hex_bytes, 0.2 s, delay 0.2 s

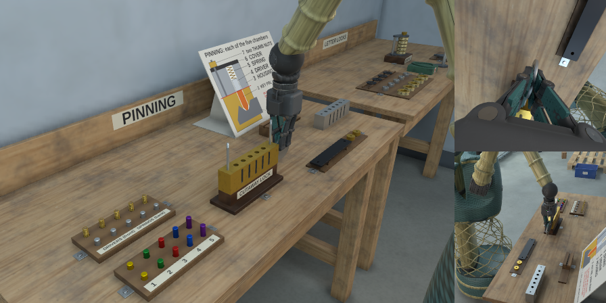R 146 478 974, 0 100 0, 77 0 -64, 5. Camera 564, 0 46 89, 100 1 0

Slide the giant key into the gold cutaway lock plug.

7FF80280B801807802CC5
